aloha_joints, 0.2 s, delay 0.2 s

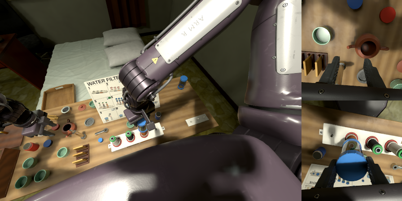R joints 132 14 -121 132 -49 19 -172, 311 -39 1027, 0 0 -100, -26 97 0, 52. L joints 107 70 -125 96 -71 4 24, 447 420 931, 0 0 -100, 100 0 0, 44. Torso joints 786. Base. Camera 122 -21 1483, 51 -17 -84, -31 -95 0
[1.863, 1.225, -2.176, 1.668, -1.234, 0.063, 0.425, 0.40, 2.306, 0.243, -2.113, 2.296, -0.862, 0.327, -3.002, 0.48, 0.786, 0.000, 0.000, 0.000]

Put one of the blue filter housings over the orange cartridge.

[1.864, 1.226, -2.176, 1.667, -1.234, 0.064, 0.424, 0.40, 2.262, 0.208, -2.160, 2.282, -0.834, 0.264, -3.007, 0.44, 0.786, 0.000, 0.000, 0.000]
